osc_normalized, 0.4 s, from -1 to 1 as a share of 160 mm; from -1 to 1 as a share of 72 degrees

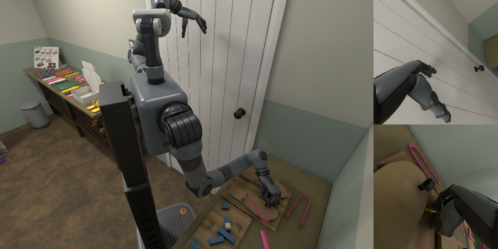R 448 -306 6, -35 -25 -90, 32 -94 14, 0, tips 17 33 108, 24 50 108, 6 44 69, -13 40 60. L 353 372 659, 27 19 -95, -91 37 -19, 96, tips 17 13 122, 29 -106 123, 6 -107 125, -18 -107 121. Base. Camera -68 -663 848, 27 77 -58, 94 -35 -3

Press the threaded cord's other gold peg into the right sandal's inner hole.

[0.030, 0.030, 0.066, 0.038, -0.041, 0.055, 1.00, 0.000, 0.008, -0.002, -0.001, -0.008, -0.001, 0.000, 0.000, -0.017, 0.000, 0.003, -0.008, 0.000, 0.000, 0.000, 0.000, 0.000, 0.000, -1.00, 0.000, 0.000, 0.000, 0.000, 0.000, 0.000, 0.000, 0.000, 0.000, 0.000, 0.000, 0.000, 0.000, 0.000, 0.000]
